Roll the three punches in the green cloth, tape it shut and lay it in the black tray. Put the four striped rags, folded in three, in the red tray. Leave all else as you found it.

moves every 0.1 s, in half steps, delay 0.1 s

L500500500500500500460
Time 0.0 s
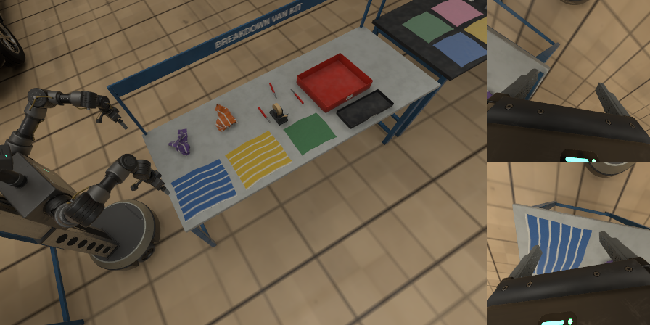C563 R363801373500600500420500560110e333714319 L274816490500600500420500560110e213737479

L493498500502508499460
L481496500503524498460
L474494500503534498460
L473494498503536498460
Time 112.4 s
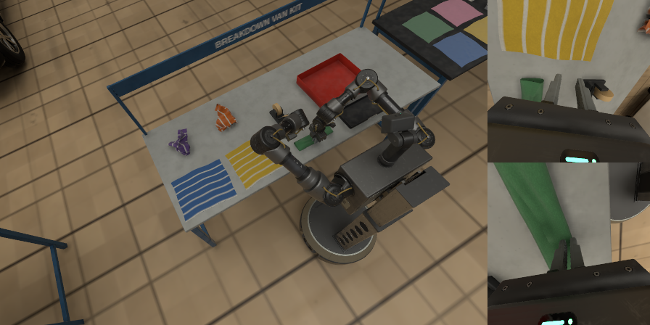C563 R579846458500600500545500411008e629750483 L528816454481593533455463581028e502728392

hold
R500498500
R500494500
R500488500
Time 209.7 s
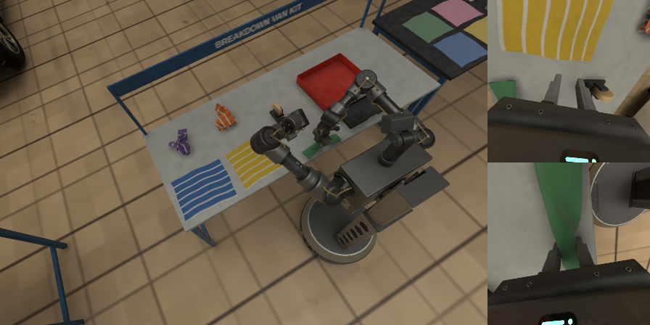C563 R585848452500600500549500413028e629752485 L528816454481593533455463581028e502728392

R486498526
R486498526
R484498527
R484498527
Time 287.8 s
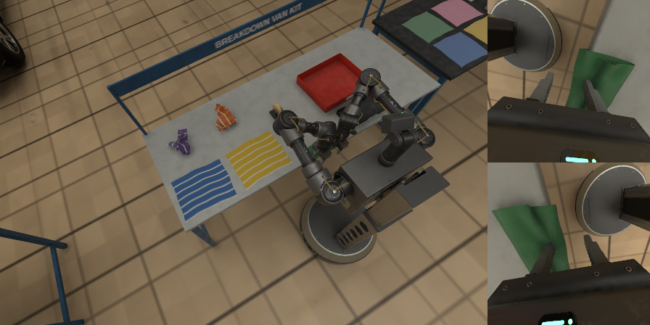C563 R607850444500600500552500415056e637759492 L581850429500600500446499584057e527754430

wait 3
R501502497e499496498 L502502496
R504502495e497488495 L503502493
R505502492e496484493 L505504492
R505502492e496484493 L505504492
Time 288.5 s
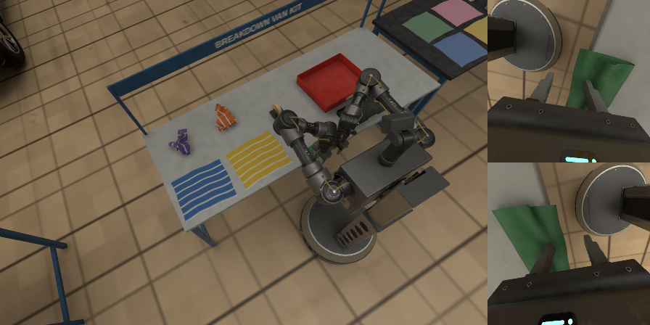C563 R608850444500600500552500415056e637757491 L582850429500600500446500584056e527754430

R503502493e497488495 L505502492
R503502493e496498498 L505502492
hold
hold
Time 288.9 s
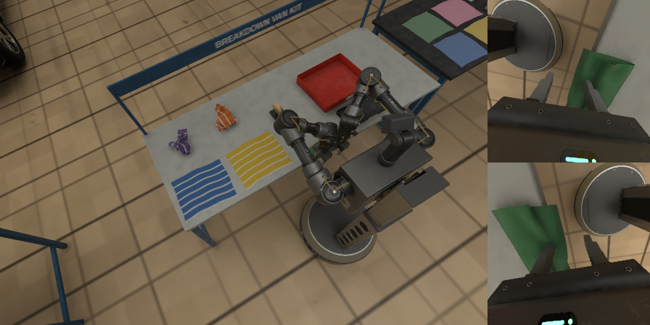C563 R608850442500600500552500415056e636755490 L582850428500600500446499584056e528754431

hold
hold
hold
hold
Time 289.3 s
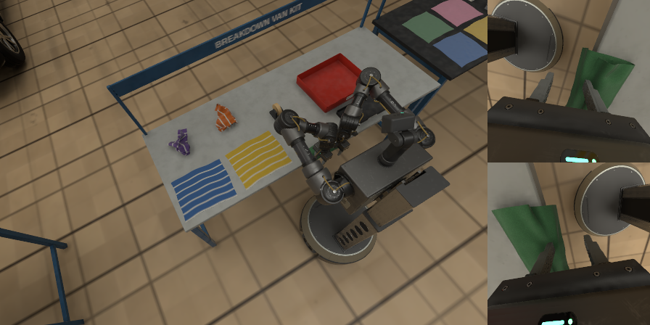C563 R608850442500600500552500415056e635755490 L582850427500600500446500584056e528754431

hold
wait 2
R501502502 L500504500
R498502504 L499502503497500499500
R495502508497500499500 L495502508
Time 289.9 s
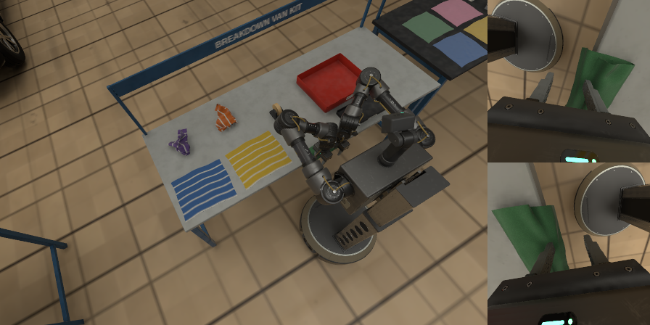C563 R608850442500600500552500415056e636755490 L582850427500600500446500584056e528754431

R494504513496500498500 L493504512496500498500
R494504516 L491504515
R492504517 L492504517
R490504518499500498500 L491504515497500499500
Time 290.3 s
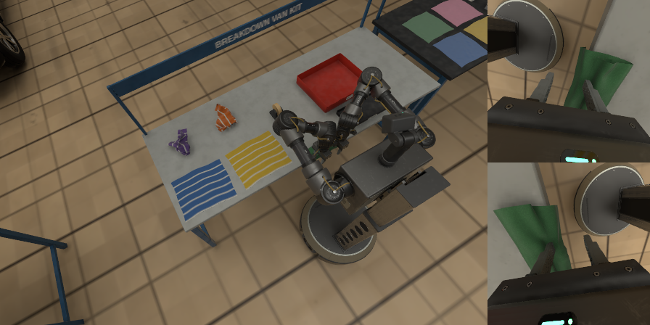C563 R607849444500600499552499415056e637755491 L581850429500600499446501584056e526754430

R490502518496500498500 L491504515496500498500
R490504518 L490504518
R490504518 L490504518
R492504517 L489504516
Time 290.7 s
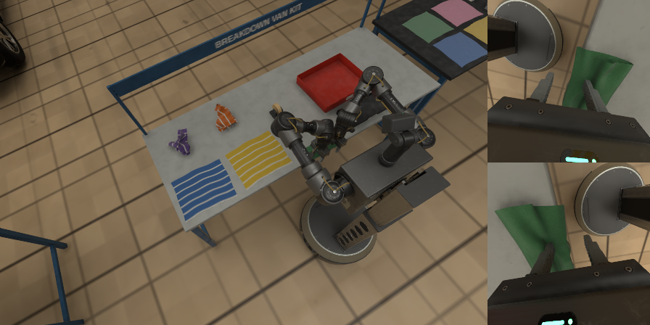C563 R606849447501600497553497415056e639756493 L580849432501600498446503584056e524755429

R492504517 L489504516
R490504518 L490504518
R490504518 L492504517
R490502518 L491504515
